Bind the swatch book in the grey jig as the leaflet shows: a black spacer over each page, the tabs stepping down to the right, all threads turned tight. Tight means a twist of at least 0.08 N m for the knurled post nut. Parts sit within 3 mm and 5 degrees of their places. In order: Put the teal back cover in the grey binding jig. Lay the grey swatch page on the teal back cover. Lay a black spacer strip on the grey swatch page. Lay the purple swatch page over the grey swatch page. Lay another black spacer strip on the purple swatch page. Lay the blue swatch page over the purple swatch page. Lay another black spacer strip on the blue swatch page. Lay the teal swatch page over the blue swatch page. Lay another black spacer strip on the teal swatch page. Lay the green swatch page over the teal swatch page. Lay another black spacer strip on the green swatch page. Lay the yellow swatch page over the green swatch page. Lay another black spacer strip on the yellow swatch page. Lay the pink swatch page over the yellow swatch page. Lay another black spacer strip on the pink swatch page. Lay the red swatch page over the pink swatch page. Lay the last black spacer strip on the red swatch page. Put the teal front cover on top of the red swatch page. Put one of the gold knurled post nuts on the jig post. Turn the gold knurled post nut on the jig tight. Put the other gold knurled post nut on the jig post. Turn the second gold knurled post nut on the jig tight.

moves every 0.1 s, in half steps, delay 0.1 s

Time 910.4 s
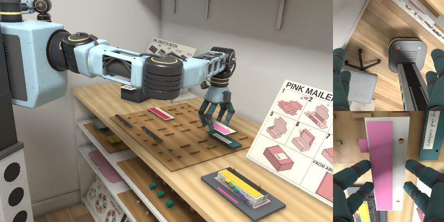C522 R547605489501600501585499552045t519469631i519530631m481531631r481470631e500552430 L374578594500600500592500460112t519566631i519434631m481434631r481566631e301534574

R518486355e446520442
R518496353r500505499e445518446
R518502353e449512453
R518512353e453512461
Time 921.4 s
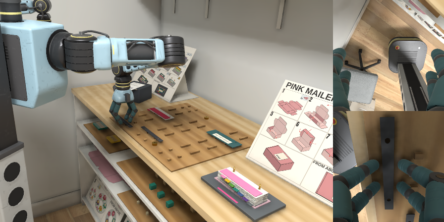C522 R461631552500600499586500552025t519480631i519521631m481520631r481479631e506549497 L374578594500600500591500460112t519566631i519434631m481434631r481566631e301534574

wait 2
Rt500504500i500495500m500495500r500505500
hold
Rt500504500i500495500m500495500r500505500
Rt500501500i500497499m500497499r500503499
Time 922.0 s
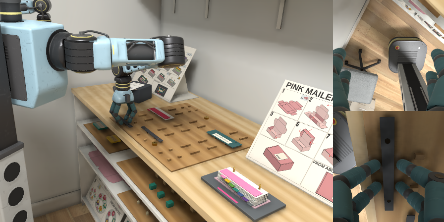C522 R461632552500600500586500552019t519482631i519518631m481517631r481482631e506549497 L374578594500600500591500460112t519566631i519434631m481434631r481566631e301534574

Rt500503499i500495498m500495498r500505498
hold
Ri500496499
Rm500496499r500504499
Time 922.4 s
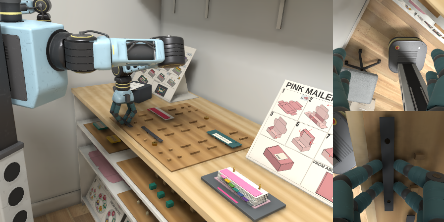C522 R461632552500600500586500552013t519485630i519514630m481514630r481485630e506549497 L374578594500600500591500460112t519566631i519434631m481434631r481566631e301534574

R500496498
R500480498
R503458497e504478493
R513424493e510464477 Le502500501
R525396485e518456456
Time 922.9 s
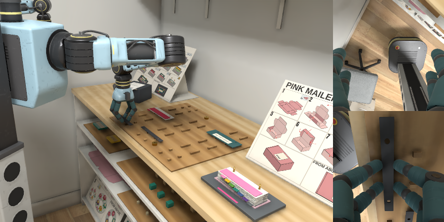C522 R462628552500600500586500552013t519485630i519514630m481514630r481485631e507549496 L374578594500600500591500460112t519566631i519434631m481434631r481566631e301534574

R546384472e522458434
R568384458e525462411
R591400445
R609422435
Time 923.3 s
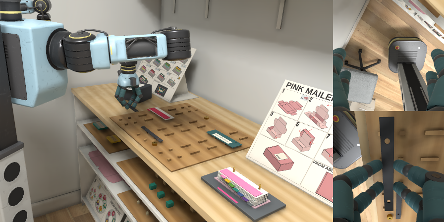C522 R469611548500600500586500552013t519485630i519514630m481514630r481485631e510542487 L373578594500600499591500460112t519566631i519434631m481434631r481566631e300534574

R619448424
R625470416
R625486408
R623494400
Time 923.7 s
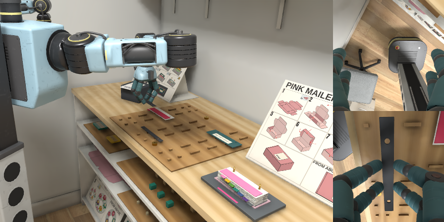C522 R487603537500600500586500552013t519485630i519514630m481514630r481485631e512542468 L374578594500600500592500460112t519566631i519434631m481434631r481566631e301535574

R617498391
R608500383
R602500376
R595500372
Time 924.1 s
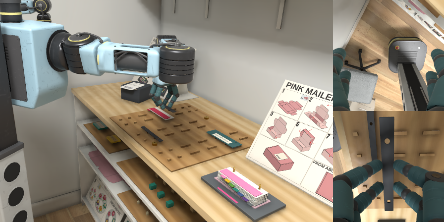C522 R505603522500600501586500552013t519485630i519514630m481514630r481485631e509547447 L374578594500600500592500460112t519566631i519434631m481434631r481566631e301535574

R592500369e440536394
R587500366
R585502365498500500500
R585502365
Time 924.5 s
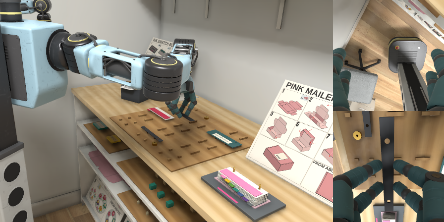C522 R519603502500600501586500552013t519485630i519514630m481514630r481485631e500552430 L374578594500600500591500460112t519566631i519434631m481434631r481566631e301534574

R584500363e441522439
R582500363e445520448
R582500363e452514457
R582500361e460508467
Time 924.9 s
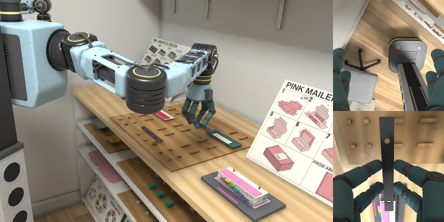C522 R532603482499600501586500552013t519485630i519514630m481514630r481485631e491556419 L374578594500600500592500460112t519566631i519434631m481434631r481566631e301534574

R582500361e469504475
R582504361e477500481
R580512364e487496489
R577524367500500498500e495498495
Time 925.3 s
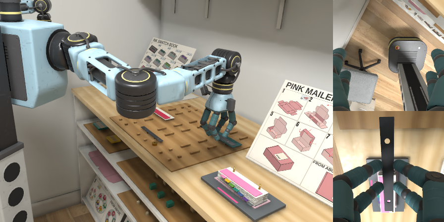C522 R545603461499600501586500552013t519485630i519514630m481514630r481485631e485557415 L374578594500600500591500460112t519566631i519434631m481434631r481566631e301534574

R571544374
R564562386
R546570416
R529568445
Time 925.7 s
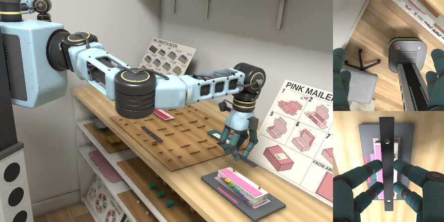C522 R556610443499600501586500552013t519485630i519514630m481514630r481485631e485557415 L374578594500600500591500460112t519566631i519434631m481434631r481566631e301534574

R513556472
R505540486
R499522494
R497510497
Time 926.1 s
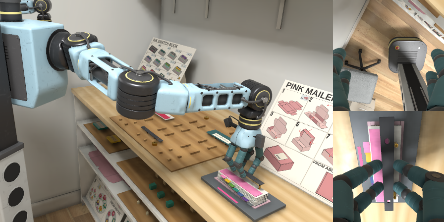C522 R559619438500600500586500552013t519485630i519514630m481514630r481485631e486558416 L374578594500600500592500460112t519566631i519434631m481434631r481566631e301534574

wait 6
R496498499
hold
hold
hold
R506498499
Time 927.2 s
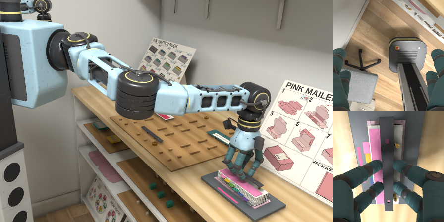C522 R559620438500600500586500552013t519485630i519514630m481514630r481485631e486558415 L374578594500600500591500460112t519566631i519434631m481434631r481566631e301534574

R514498498
R518500499500502500500
R518500499
R514502498
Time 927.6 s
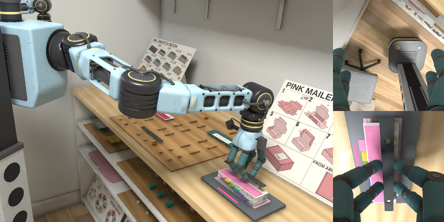C522 R561620438500600500586500552013t519485630i519514630m481514630r481485631e487558417 L374578594500600500591500460112t519566631i519434631m481434631r481566631e301534574

hold
R502502500
R500502498
R498504499
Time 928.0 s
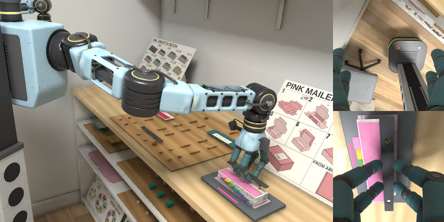C522 R563621438500600500586500551013t519485630i519514630m481514630r481485631e489558418 L374578594500600500591500460112t519566631i519434631m481434631r481566631e301534574

R498504499
R498506499
R498508499
hold
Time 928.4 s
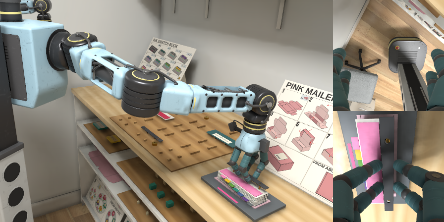C522 R563622438500600500586500551013t519485630i519514630m481514630r481485631e489558418 L374578594500600500591500460112t519566631i519434631m481434631r481566631e301534574

hold
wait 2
Rt500501500i500498499m500497499r500503499
R498496500i500499500m500499500r500501500
R498494500t500499500i500501500m500501500r500499500
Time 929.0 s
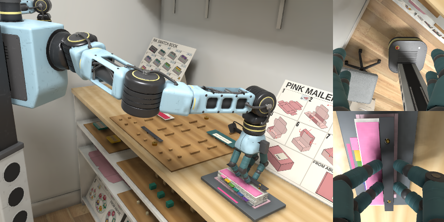C522 R563622438500600500586500551013t519485630i519514630m481514630r481485631e489558418 L374578594500600500592500460112t519566631i519434631m481434631r481566631e301534574

R498490500t500497500i500503500m500503500r500497500
R498474500t500495500i500505500m500505500r500495500e498502499
R495456505t500483500i500518500m500517500r500483500
R490432523t500483500i500519500m500518500r500482500
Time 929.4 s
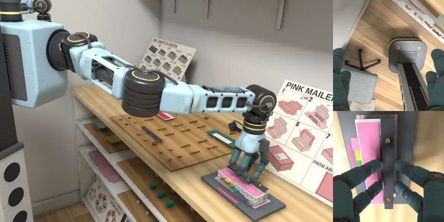C522 R563621438500600500586500551019t519482631i519517630m481517631r481483631e489558418 L374578594500600500591500460112t519566631i519434631m481434631r481566631e301534574

R480414551t500487500i500515500m500515500
R470414582
R460426609r500497500
R454446627e519494516
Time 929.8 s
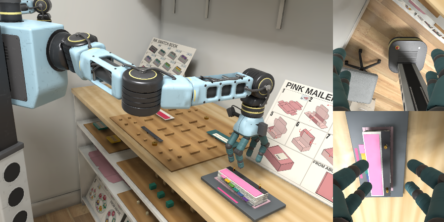C522 R561610444500600500586500551052t519465631i519534631m481534631r481466631e489557417 L374578594500600500591500460112t519566631i519434631m481434631r481566631e301534574

R451466639e524496523
R448480643e530496529
R444490644e536492536
R442494645e540492543
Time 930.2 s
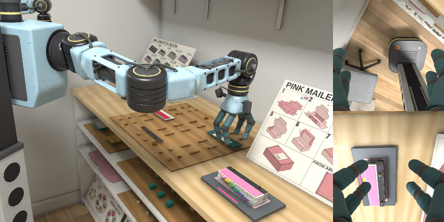C522 R554603464501600500586500551054t519465631i519535631m481535631r481465631e492555420 L374578594500600500591500460112t519566631i519434631m481434631r481566631e301534574

R440498645
R440498645
R439500646500498500500
R436500645
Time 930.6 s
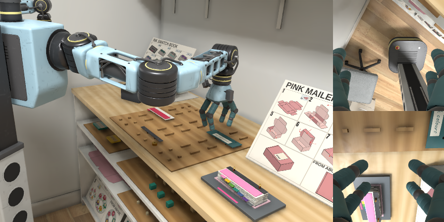C522 R547603484500600499586500551054t519465631i519535631m481535631r481465631e498554427 L374578594500600500591500460112t519566631i519434631m481434631r481566631e301534574

R434500645
R434498643
R431498642
R431500642
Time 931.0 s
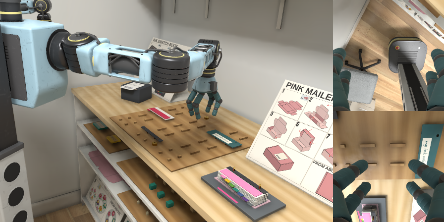C522 R537603509501600499586500552054t519465631i519535631m481535631r481465631e506549439 L374578594500600500591500460112t519566631i519434631m481434631r481566631e301534574

R429500640
R427500641
R424500639e515470624
R422498640e507470630
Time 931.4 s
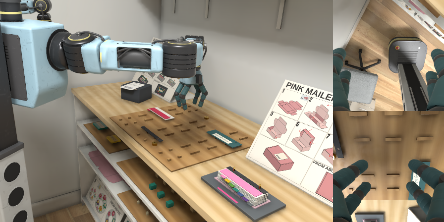C522 R527603530500600499586500552054t519465631i519535631m481535631r481465631e511545456 L374578594500600500591500460112t519566631i519434631m481434631r481566631e301534574

R422498638
R422502638
R421510636
R423526633
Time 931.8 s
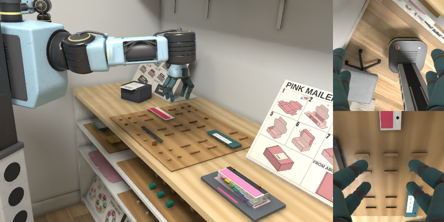C522 R516603551500600499586501552054t519465631i519535631m481535631r481465631e512541476 L374578594500600500591500460112t519566631i519434631m481434631r481566631e301534574

R425542627
R433566610e454520619
R444582589
R463584557
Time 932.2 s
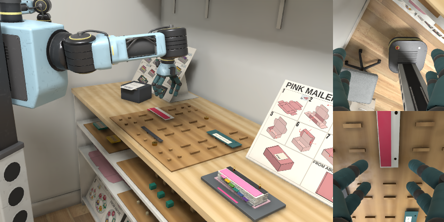C522 R505608571500600498586501552054t519465631i519535631m481535631r481465631e507542496 L374578594500600500591500460112t519566631i519434631m481434631r481566631e301534574

R479572530
R491548513
hold
hold
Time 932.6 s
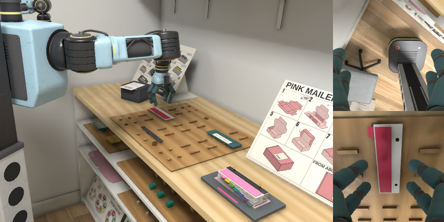C522 R500620579500600499586501552054t519465631i519535631m481535631r481465631e502546504 L374578594500600500591500460112t519566631i519434631m481434631r481566631e300534574

hold
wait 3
R499500496
R501500496
hold
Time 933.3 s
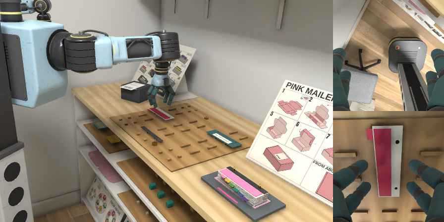C522 R500621579500600500586500552054t519465631i519535631m481535631r481465631e502547505 L374578594500600500591500460112t519566631i519434631m481434631r481566631e300534574

hold
hold
R502512493
R504528491
R505544488
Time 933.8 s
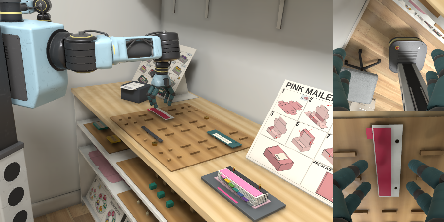C522 R500622579500600500586500552054t519465631i519535631m481535631r481465631e502547504 L374578594500600500591500460112t519566631i519434631m481434631r481566631e300534574

R505552488
R504548491
R500538492
R499522496
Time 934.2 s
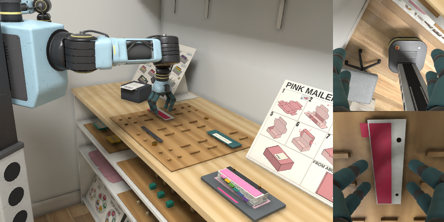C522 R501629577500600499586500552054t519465631i519535631m481535631r481465631e502550504 L374578594500600500591500460112t519566631i519434631m481434631r481566631e300534574

hold
hold
R500500498
hold
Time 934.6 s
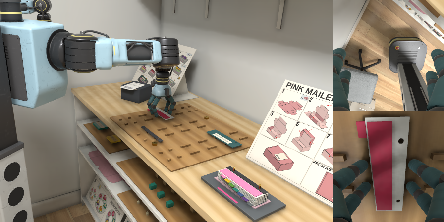C522 R501632577500600500586500552054t519465631i519535631m481535631r481465631e502552504 L374578594500600500591500460112t519566631i519434631m481434631r481566631e300534574

hold
Rt500505500i500495500m500495500r500505500
hold
Rt500501500i500498500m500498500r500502500
Rt500503500i500494500m500494500r500506500
Rr500505499
